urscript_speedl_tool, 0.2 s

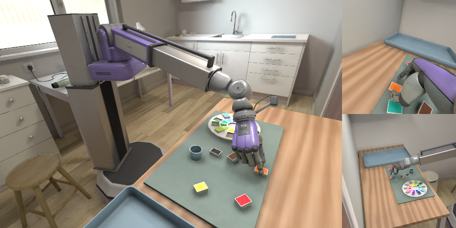R 243 397 383, 39 89 -23, -51 0 -86, 17, tips 15 23 122, 15 72 123, 6 36 87, -9 32 78, -18 32 70. Base. Camera 1245, -3 48 88, 100 6 0

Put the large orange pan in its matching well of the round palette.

speedl(in_tool([-0.012, -0.001, 0.023, 0.00, 0.00, 0.00]), a=5)
rq_move(210)
set_thumb([0.000, 0.000, 0.000])
set_index([0.000, 0.000, 0.000])
set_middle([0.000, 0.000, 0.000])
set_ring([0.000, 0.000, 0.000])
set_little([0.000, 0.000, 0.000])
set_base([0.000, 0.000, 0.00])
